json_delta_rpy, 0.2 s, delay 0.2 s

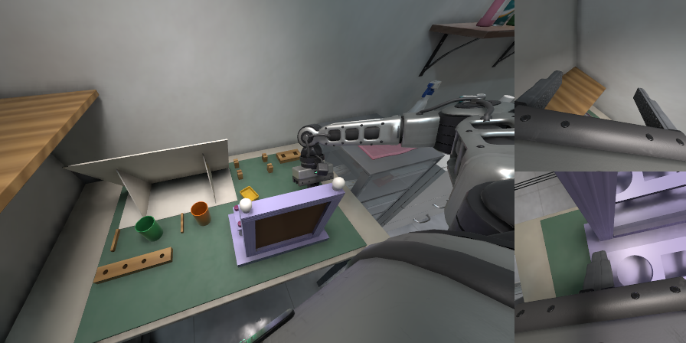R 298 -343 119, -49 12 -86, 22 97 1, 0. L 534 145 805, 85 27 -45, 30 -95 0, 110. Base. Head -29 46. Camera 112 -39 576, 61 -33 -72, -48 -88 0

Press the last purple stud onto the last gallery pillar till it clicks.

{"right": {"grip": 0.28}}
